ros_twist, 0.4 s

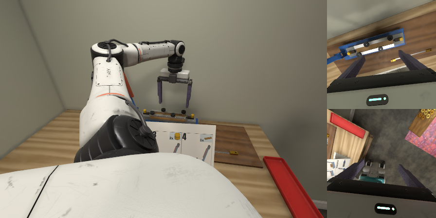R 435 -71 460, 0 0 -100, 0 -100 0, 128. L 254 713 197, 0 -1 -100, 89 -46 0, 128. Base. Head 80 32. Camera 86 89 564, 15 83 -53, 98 -18 0

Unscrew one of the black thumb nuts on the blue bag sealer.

right_twist: {linear: {x: 0.000, y: 0.000, z: 0.000}, angular: {x: 0.00, y: 0.00, z: 0.00}}
right_gripper: {position: 0.128}
left_twist: {linear: {x: -0.001, y: 0.006, z: -0.005}, angular: {x: -0.01, y: 0.00, z: -0.01}}
left_gripper: {position: 0.128}
cmd_vel: {linear: {x: 0.000, y: 0.000}, angular: {z: 0.000}}
head: {pan: 0.00, tilt: 0.00}
